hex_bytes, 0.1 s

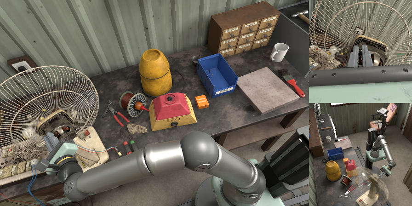R -450 566 293, -67 1 74, 67 -43 61, 7. Camera 975, -11 81 58, 99 13 0

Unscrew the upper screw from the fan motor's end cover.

80A7F08017FD7FA5AAFFA
